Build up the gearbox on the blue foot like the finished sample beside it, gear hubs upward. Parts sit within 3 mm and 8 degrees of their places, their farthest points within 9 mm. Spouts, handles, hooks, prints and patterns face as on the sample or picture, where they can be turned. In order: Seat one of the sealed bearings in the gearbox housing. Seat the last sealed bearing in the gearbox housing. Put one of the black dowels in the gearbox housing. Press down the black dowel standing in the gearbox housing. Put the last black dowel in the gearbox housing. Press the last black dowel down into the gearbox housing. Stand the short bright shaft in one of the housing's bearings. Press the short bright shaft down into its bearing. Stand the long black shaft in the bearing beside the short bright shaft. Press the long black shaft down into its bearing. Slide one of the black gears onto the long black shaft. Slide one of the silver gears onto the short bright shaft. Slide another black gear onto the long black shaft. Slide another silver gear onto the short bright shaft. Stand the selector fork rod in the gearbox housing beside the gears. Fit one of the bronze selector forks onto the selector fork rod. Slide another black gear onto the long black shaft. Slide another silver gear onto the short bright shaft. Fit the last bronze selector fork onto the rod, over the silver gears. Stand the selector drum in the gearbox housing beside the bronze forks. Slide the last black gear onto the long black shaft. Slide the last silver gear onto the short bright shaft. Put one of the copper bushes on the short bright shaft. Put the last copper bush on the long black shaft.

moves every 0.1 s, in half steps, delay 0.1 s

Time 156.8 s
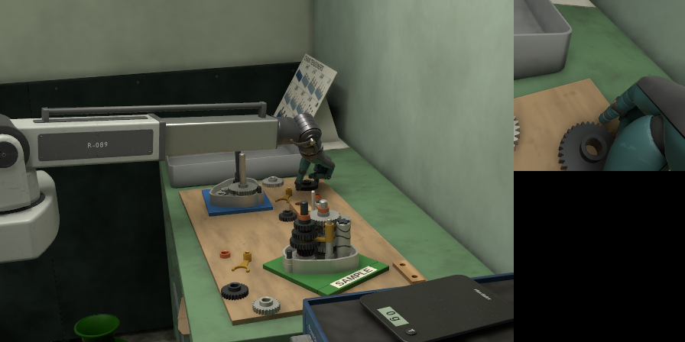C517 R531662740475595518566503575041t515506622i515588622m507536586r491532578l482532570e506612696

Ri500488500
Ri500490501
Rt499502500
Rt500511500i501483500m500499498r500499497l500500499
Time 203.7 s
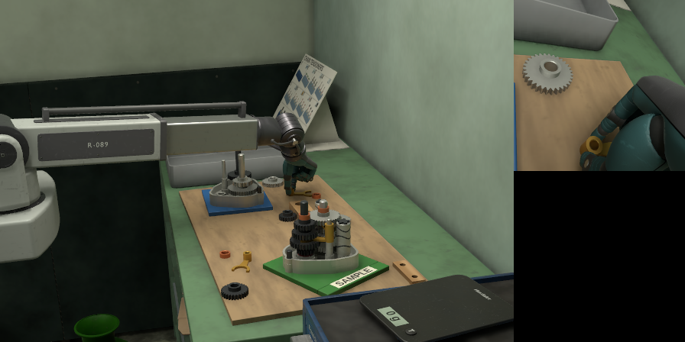C517 R518660724483598505550504587000t516533622i516560622m507533570r493529564l483531556e494608685

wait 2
Rt500508497i501494498r500500499
Rt499500500i500499500r500500501
Rt500499500i500499500r499500500
Rt500499500i500499500r500500499
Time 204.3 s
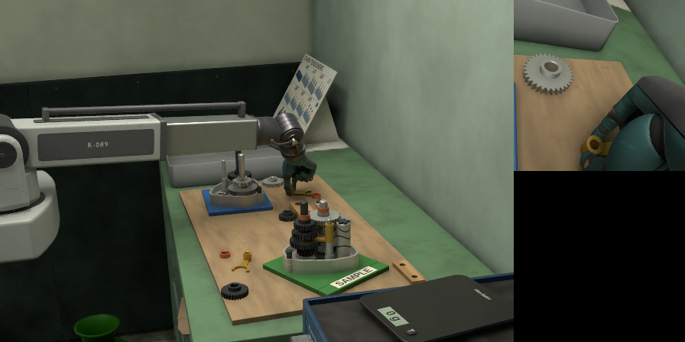C517 R518660725483598505550504587000t516532622i516561622m507533570r493529565l483531556e494608685

R502496498t500499500i500501500r500500499
R502486498t500499500
R502478498t501498500i500503501
R500476498i500502500
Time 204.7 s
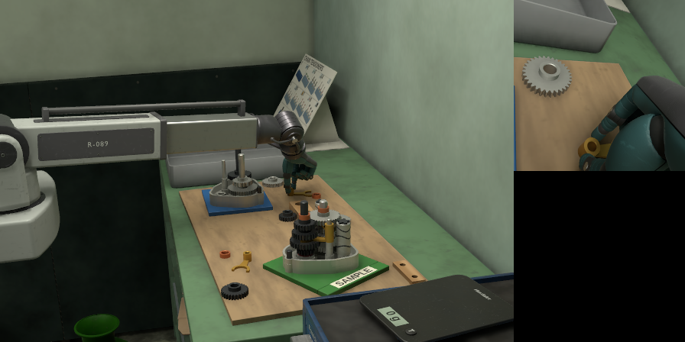C517 R518658725484598505550504587002t515530622i516562622m507533570r493529565l483531556e494607685

R500482498t500499500i499502500m500500503r500500503l500500502
Rt499501500m500501510r499501505l499500508
Rm500501507r499501505l499500506
Rm499503511r499500504l499501510
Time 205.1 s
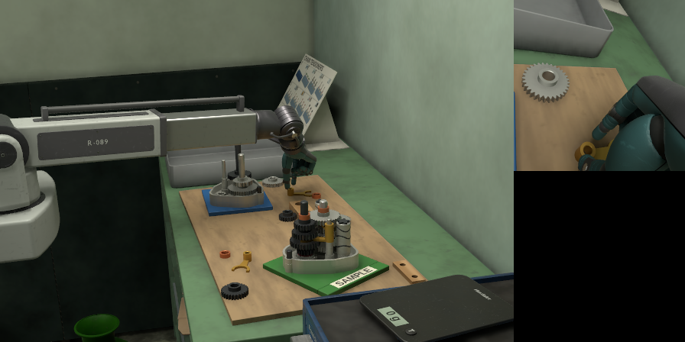C517 R518656724484598505550504587004t516529622i515564622m507533576r492529568l483531560e494604685

Rr499502505
R502492498500502500500t500495500i500506501m499502507r499502505l500501505
R502482498500508500500t500493500i500507501m500501503r500502504
R502480498500516500500m500501502r500501503l500501502
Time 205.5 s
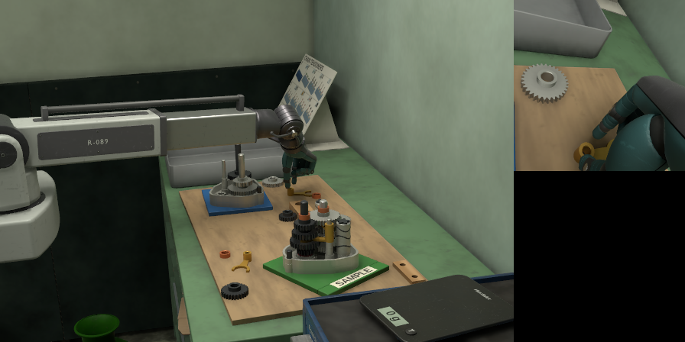C517 R518655724484598505551504586008t515528622i515567623m506536585r491531575l482532568e494604685

R502490498500526500500r500500502
R500498498500532500500l500501502
R500500498502536502500m500500501r500500501
R500500498502538502500
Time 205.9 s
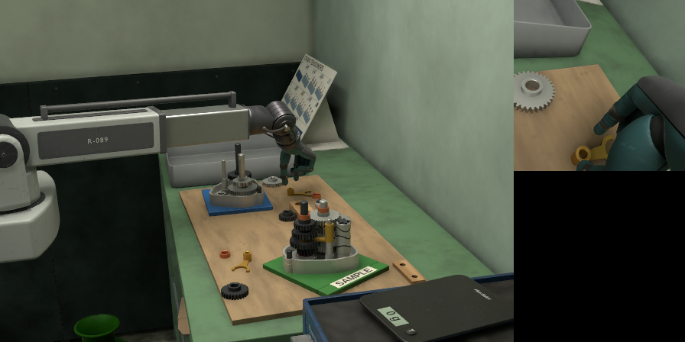C517 R518653725485598509567504574015t515523622i515571623m506536586r491531578l481533569e489602685

R502500498500538500500
R502500496500538500500
R500500496500538500500
R500500498500538500500
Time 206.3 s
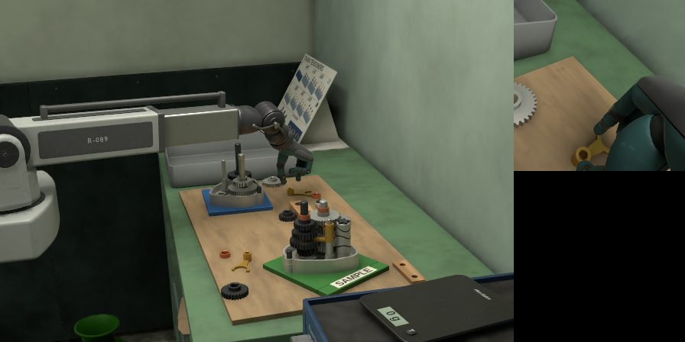C517 R518653724487598514586504551015t515523622i515571623m506536587r491532578l481533570e482602687

R500500498502538500500
R500500498502538500500
R500500498500538500500
R500500498500538500500
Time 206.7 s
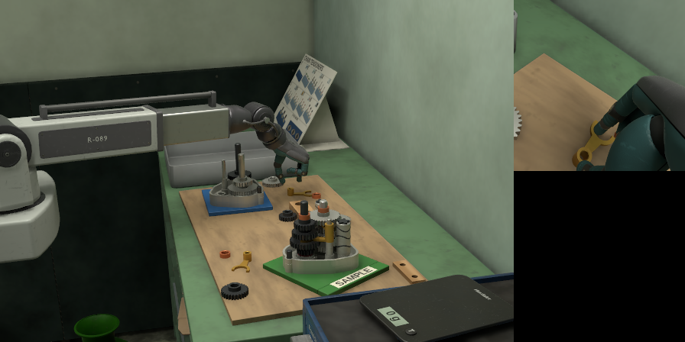C517 R518653724492598518597504525015t515523622i515571623m506536587r491532578l481533570e476602691

R500500498500538500500
R500500498500538500500
R500500498500538500500
R500500500502538500500
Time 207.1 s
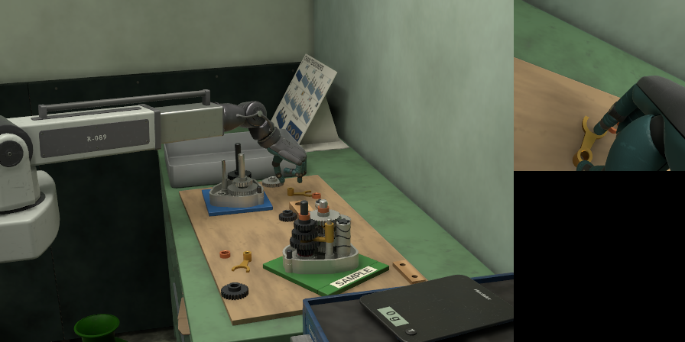C517 R518653724497598520600504496015t515523622i515571623m506536587r491532578l481533570e472602697

R500500498502538500500
R500500498500538500500
R500500500500538498500
R500500500500538498500
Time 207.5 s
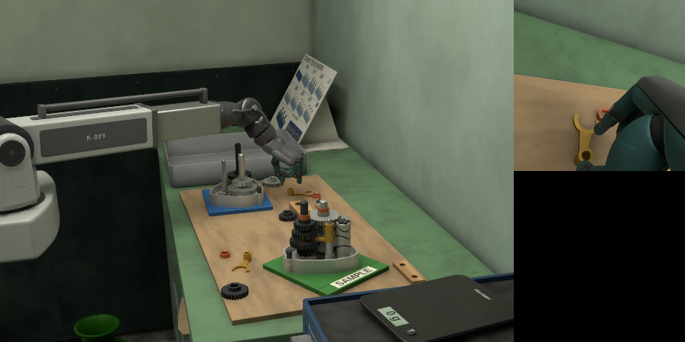C517 R518653724503598521595504468015t515523622i515571623m506536587r491532578l481533570e470602703

R500500498500538500500
R500500498500538500500
R500500500502538500500
R500500500502538500500
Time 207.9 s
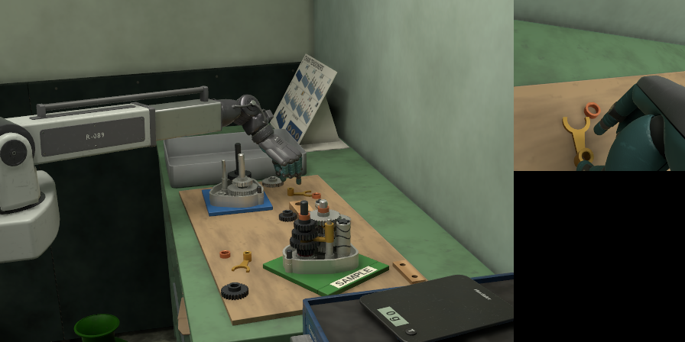C517 R518653724510598519581503442015t515523622i515571623m506536587r491532578l481533570e469602711

R500500500500538500500
R500500500500538500500
R500500500500538500500
R500500500500538500500
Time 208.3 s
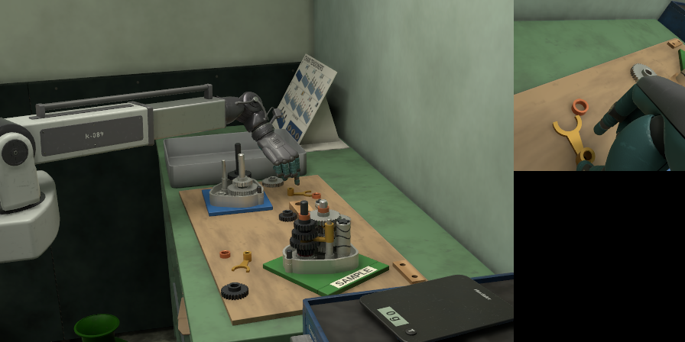C517 R518653724516597517561504421015t515523622i515571623m506536587r491532578l481533570e471602718

R500500500500538500500
R500500500500538500500
R502500500500538498500
R502500500500538498500
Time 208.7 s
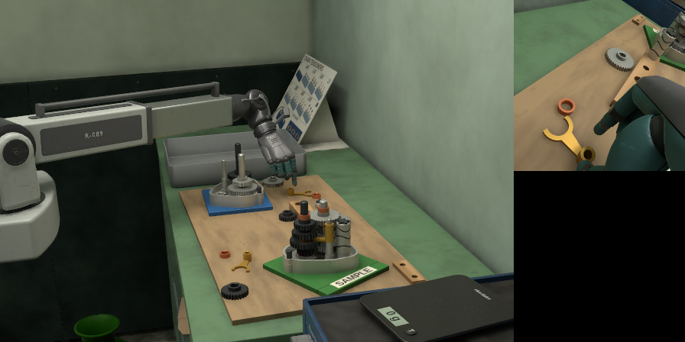C517 R518653725521597512535504407015t515523622i515571623m506536587r491532578l481533570e476603726

R500500502500536500500
R500500502500532500500
R502500500500524500500
R502500498500516502500
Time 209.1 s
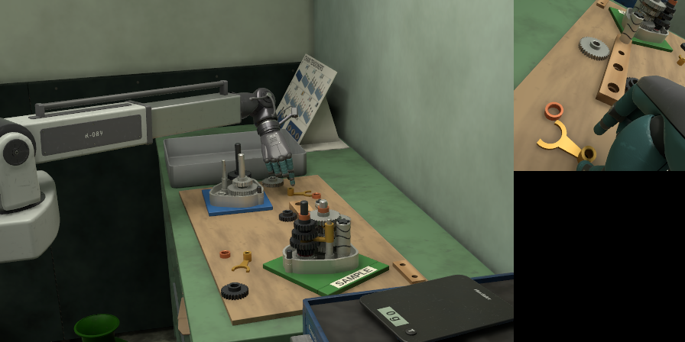C517 R518653725524597506510503401015t515523622i515571623m506536587r491532578l481533570e481603732

hold
hold
R498514496500496500500
R495528492500492500500
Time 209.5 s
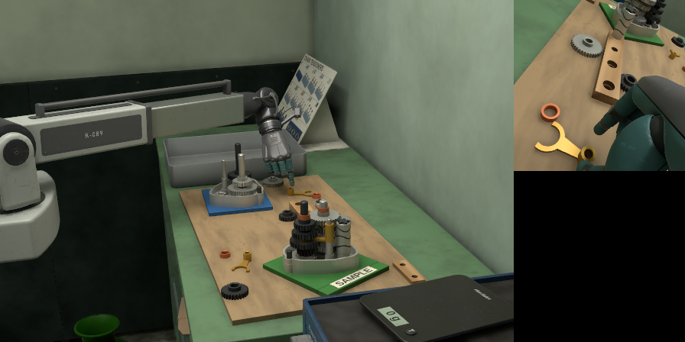C517 R518653725524597505506503400015t515523622i515571623m506536587r491532578l481533570e483603733

R498534494
R500530496500498500500
R502518498
hold
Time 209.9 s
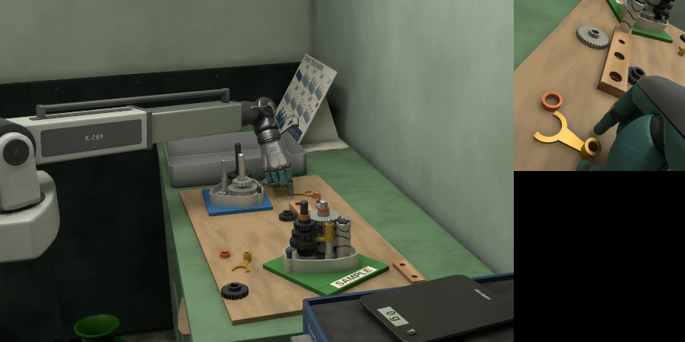C517 R517660724524597505509503400015t515523622i515571623m506536587r491532578l481533570e481609732

hold
R500500498
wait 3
R500500500
hold
hold
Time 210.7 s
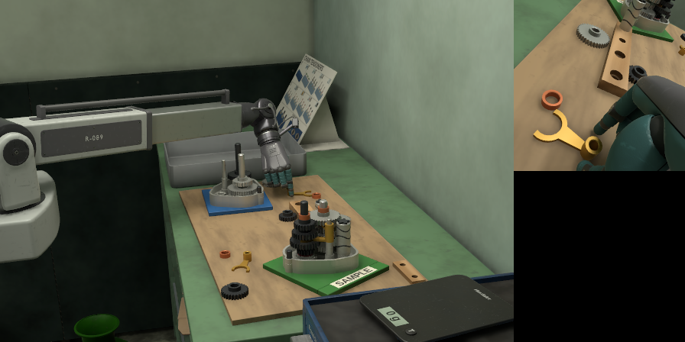C517 R517660724524597505509503400015t515523622i515571623m506536587r491532578l481533570e481609732

hold
Rt500504500i500493499l501500501
Rt500508500i500491499
Rt500511500i500493499
Rt500511500i501495499
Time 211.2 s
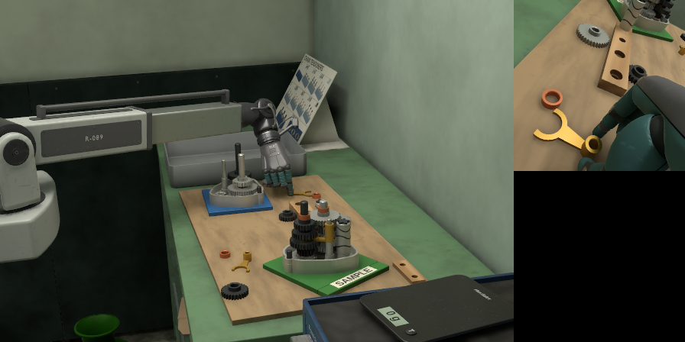C517 R517660724523597505509503400007t515528622i515564622m506536587r491532578l482533570e481609732

Rt500504500i500498500
Rt500500499i500499500
Rt501505498i501493499m500499498r500499498l500500499
Rt501511495i502487497m500498496r500499496l501499496
